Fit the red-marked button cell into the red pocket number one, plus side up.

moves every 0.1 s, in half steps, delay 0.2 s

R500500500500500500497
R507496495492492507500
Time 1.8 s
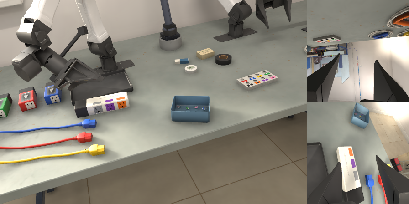C535 R449603429575558467506446416075 L607604496509557418597477495075

R515490488479482518495
R530488482464466531500
R546488477449450546494
R553488471437440555500
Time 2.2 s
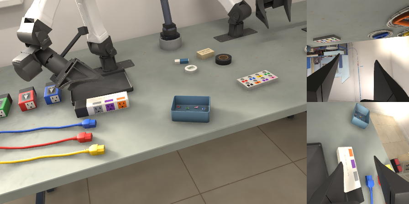C535 R450603429575558469508445417067 L607604496509557418597477495075

R558490472433432560494
R558500472435428559500
R556510471441426557494
R554514474446422555500
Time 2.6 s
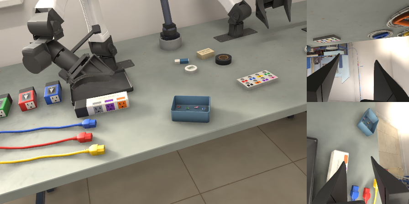C535 R461601427571566475544432441055 L607604496509557418597477495075

R553514480452420554495
R552514482454416553500
R551516484458414550494
R552518487461412549500
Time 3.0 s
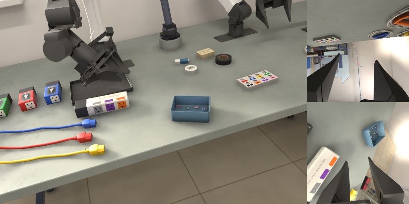C535 R471601424563576482573435479044 L607604496509557418597477495075

R551518488462408548494
R549516488463406544500
R549514485464404542495
R549514485468402540500
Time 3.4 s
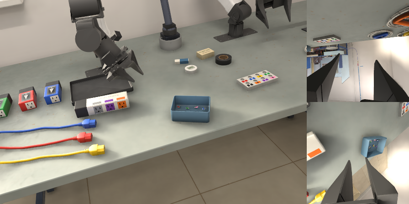C535 R482602422553584491583449522032 L607604496509557418597477495075

R548514487471400539495
R549514488474398536500
R551516488477396535495
R556520489481394533500
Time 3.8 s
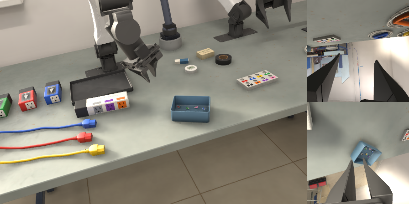C535 R490603420544590497574465558022 L607604496509557418597477495075

R561524487482396529500
R564530486488404527500
R563536488492416523500
R556538489494432520500
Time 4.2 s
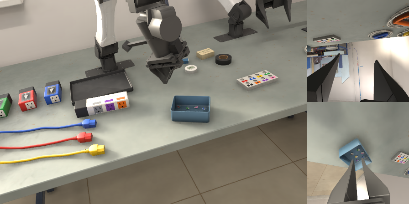C535 R503605417532595505539482590017 L607604496509557418597477495075

R545536492498448517500
R527528496500464513500
R513518498
hold
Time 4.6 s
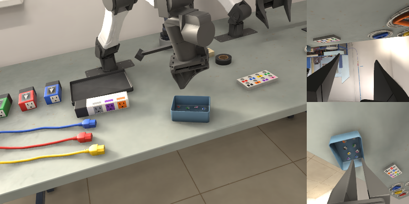C535 R512609416524597510514486598017 L607604496509557418597477495075

hold
hold
hold
R499508497
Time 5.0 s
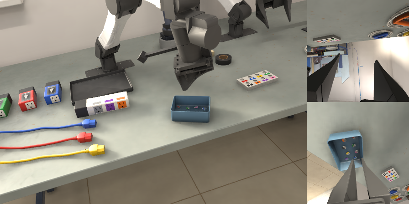C535 R512610416522597512511486598017 L607604496509557418597477495075

R486516493496498503500
R471526491494500499500
R464550495493502501500
R462562498
R475550487
R492536476
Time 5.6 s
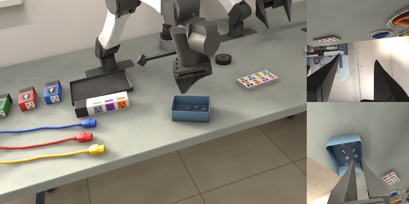C535 R509614417520597514511484598017 L607604496509557418597477495075

R501522473
hold
hold
R498500483491500495500
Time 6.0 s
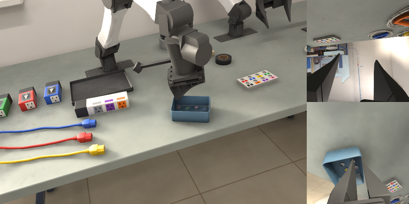C535 R506620419520597513512485598017 L607604496509557418597477495075

R498480487
R500474482489500492500
R507472474483500489500
R509476471481500488500
R511486470
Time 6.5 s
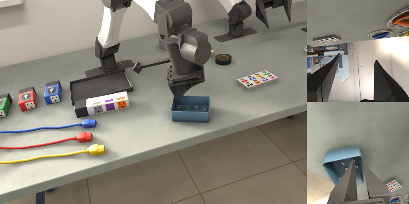C535 R506620419521597512512485598017 L607604496509557418597477495075

R505514478489500494500
R498544487499500502500
R492556494504500505500
R488560498507500508500
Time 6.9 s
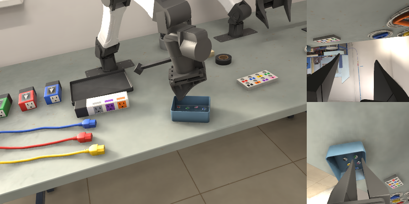C535 R508619416525597507511490599017 L607604496509557418597477495075

R487556500
hold
R487536500
hold
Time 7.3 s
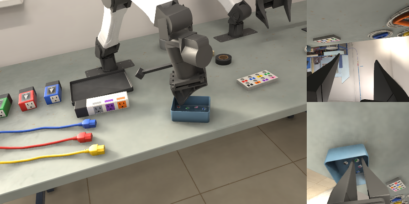C535 R508624416524597509512488599017 L607604496509557418597477495075

R491522495503500504500
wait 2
R489532503506500505500
R488542510510500507500
R489548512511500508500
R488552514513500509500
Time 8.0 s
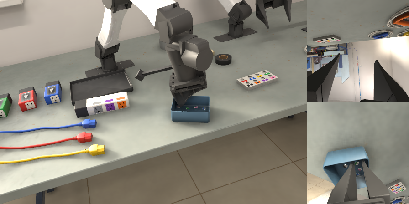C535 R508625416523597509512488599017 L607604496509557418597477495075

hold
R490536511
hold
hold
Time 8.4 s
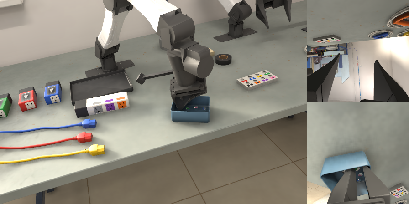C535 R507628417521597512512485598017 L607604496509557418597477495075

R491526509506500505483
hold
hold
hold
hold
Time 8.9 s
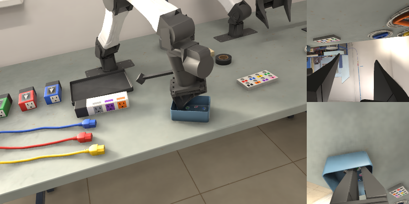C535 R507628417521597512512485598011 L607604496509557418597477495075

hold
R495502504503500504500
R500476500500500500500
R506448497496500498500
R513422493495500497500
R523408494496502498500
R533404502497506501500
R557410525495512497500
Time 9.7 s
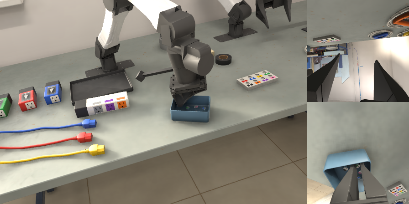C535 R508624417521597512512485598011 L607604496509557418597477495075

R580428553491516495500
R602458576490522493500
R619476583487526491500
R627498576484532487500
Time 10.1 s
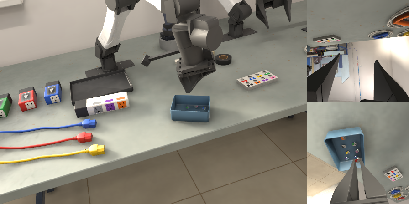C535 R516613418525597507514489598011 L607604496509557418597477495075

R629516563482536486500
R635516553480538483500
R643506546478540477500
R646506545478538477500
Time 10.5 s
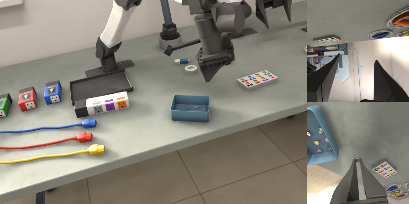C535 R535614432529596500522493597011 L607604496509557418597477495075

R643514546482534479500
R630530541486530484500
R615542535
R590548527
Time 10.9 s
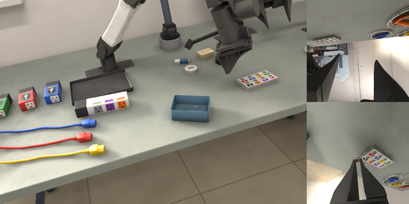C535 R553614440537592489533498595011 L607604496509557418597477495075

R569546518
R547534509
hold
hold
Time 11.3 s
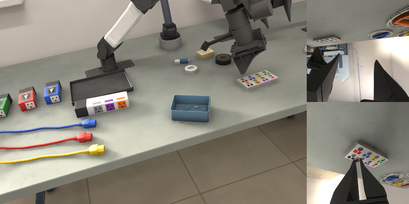C535 R564619445538591486537499593011 L607604496509557418597477495075

hold
R511518497501508498500
R508532497504510502500
R507542499507514504500
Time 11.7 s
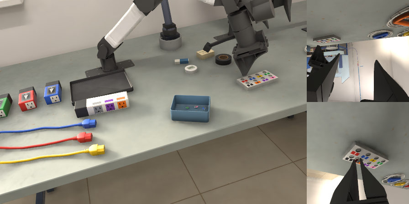C535 R564620445538591485539499592011 L607604496509557418597477495075

R504548500509516505500
R504546502
R506532501
hold
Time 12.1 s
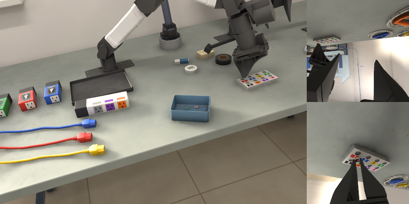C535 R564624445535592486543497590010 L607604496509557418597477495075

hold
R501500503503508499500
R492488507504512500500
R488484510504514500500
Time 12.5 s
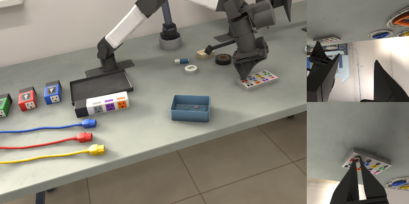C535 R564625446535593486545496589010 L607604496509557418597477495075

R485484510
R484484510504510500500
hold
hold
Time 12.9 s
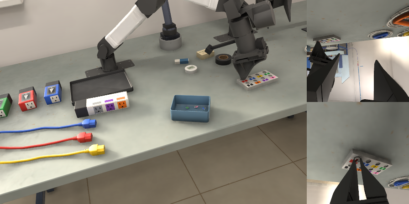C535 R564625446535593486548495588010 L607604496509557418597477495075

hold
hold
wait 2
R493482505500502500510
R493482505500502500509
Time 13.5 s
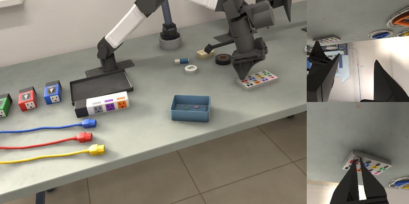C535 R563625446534593487549495587011 L607604496509557418597477495075

hold
hold
R495478502498502499503
R497458501499502497500
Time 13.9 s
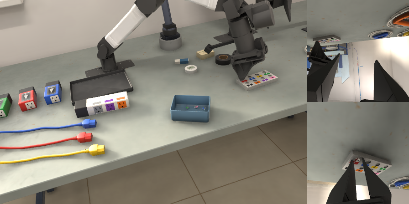C535 R563625447534593487549495587020 L607604496509557418597477495075

R501434498497504494508
R495406504491504486500
R489384508484504478506
R481372510479504471500
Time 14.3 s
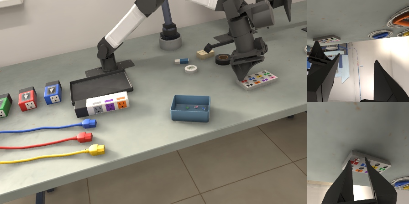C535 R563623447534593487549495587031 L607604496509557418597477495075

R474376516474504468504
R482394513474500468500
R491422509474498473500
R498454504
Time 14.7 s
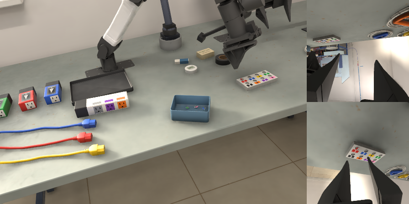C535 R557608449542588480549496587041 L607604496509557418597477495075

R502476496484498487500
hold
R505484496
hold
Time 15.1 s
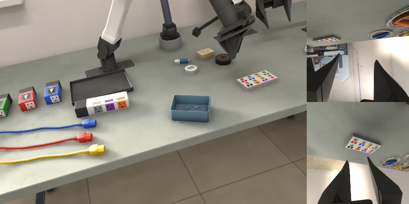C535 R557605450548584475549498587041 L607604496509557418597477495075

hold
hold
hold
hold
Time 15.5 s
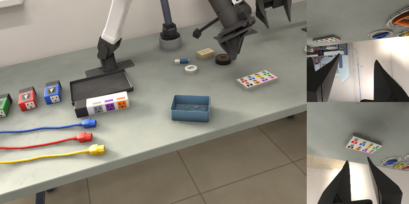C535 R557605449548584475549498587041 L607604496509557418597477495075

hold
hold
hold
hold
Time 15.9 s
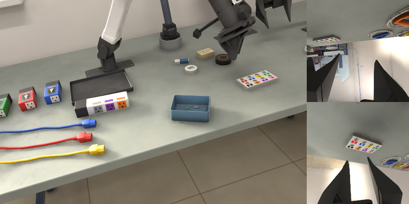C535 R557605449548584474549498587041 L607604496509557418597477495075

hold
hold
hold
hold
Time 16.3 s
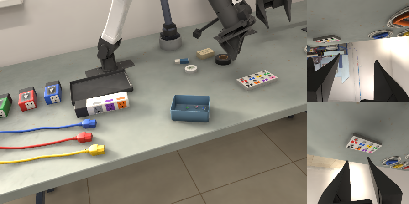C535 R557605449548584474549498587041 L607604496509557418597477495075

done
